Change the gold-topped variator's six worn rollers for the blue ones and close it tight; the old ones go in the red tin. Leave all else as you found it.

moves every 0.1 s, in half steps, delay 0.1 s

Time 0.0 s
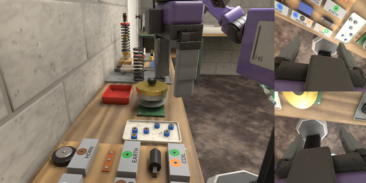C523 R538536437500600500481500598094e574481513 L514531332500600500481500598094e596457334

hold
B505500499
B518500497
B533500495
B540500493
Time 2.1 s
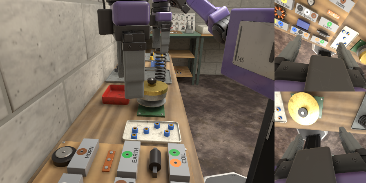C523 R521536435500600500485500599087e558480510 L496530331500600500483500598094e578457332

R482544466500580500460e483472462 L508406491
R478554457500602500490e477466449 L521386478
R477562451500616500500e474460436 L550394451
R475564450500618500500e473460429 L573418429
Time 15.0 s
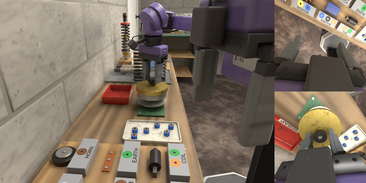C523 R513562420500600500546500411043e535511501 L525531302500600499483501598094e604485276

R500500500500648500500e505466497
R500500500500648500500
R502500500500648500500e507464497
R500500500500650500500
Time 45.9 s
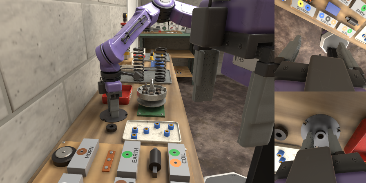C523 R478586406500600500471500596039e525498467 L525531302500600499483501598094e604485276

R527426520500526500500
R552414537500548500500e539426550
R579414554500572500500e554412566
R593420565500586498479e569410573
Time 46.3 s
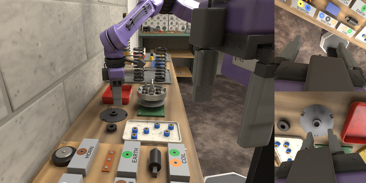C523 R485573410499600500494500600039e531487474 L525531302500600500483500598094e604485276

R602424571500596498500e582408571
R603434569500596498500e587418566
R586462558500580498500
R565496543500560498500
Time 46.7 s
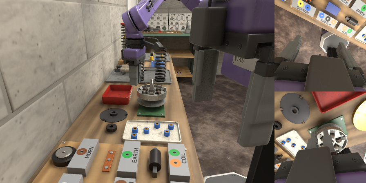C523 R501562422499600499546501589018e545472486 L525531302500600499483500598094e604485276

R538520526501536496500
R516526513
R505518505
hold
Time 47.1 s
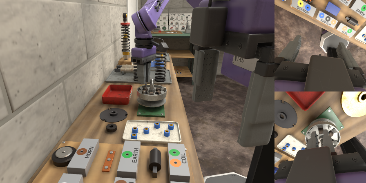C523 R506565425500600500559500580018e547470487 L525531302500600499483501598094e604485276

R500502500
hold
hold
R500512500
R500522500
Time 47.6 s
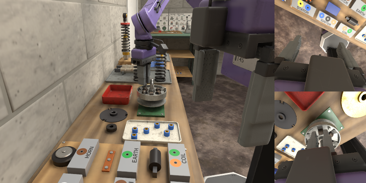C523 R506565425500600500559500580018e547471487 L525531302500600499483501598094e604485276

R500528500
R500524500
R502518500
R504512499e496506501
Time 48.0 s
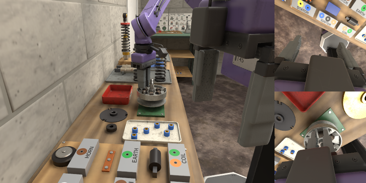C523 R506570425501600500559500581018e545472485 L525531302500600499483501598094e604485276

Re498504502
hold
hold
R500500500500500502491
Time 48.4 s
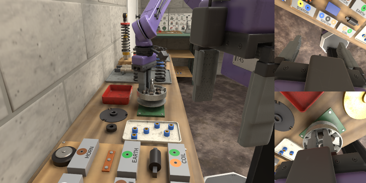C523 R507571425500600500559500581018e545472486 L525531302500600499483501598094e604485276

hold
hold
hold
R500496500
R500478500
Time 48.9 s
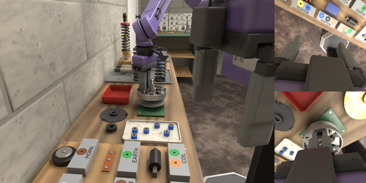C523 R506571425500600500559500581013e545472486 L525531302500600499483501598094e604485276

R498456502500498500500
R479444512500484500500e512498521
R459450524500470498500e502514529
R433492538500452498500e480540531
